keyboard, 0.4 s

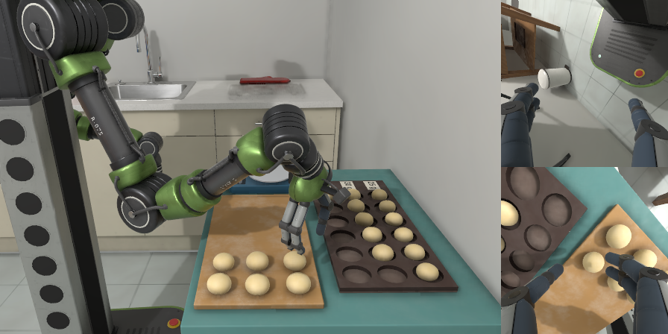R 104 420 673, 1 100 0, -70 0 -71, 61, tips 0 -40 145, 12 38 146, -12 38 146. L -308 638 1163, 20 76 -62, -24 65 72, 126, tips 0 75 145, 12 -74 147, -12 -74 147. Base. Camera 1351, -1 38 93, 100 2 0

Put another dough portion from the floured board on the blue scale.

R> a15 f7 w2 q1
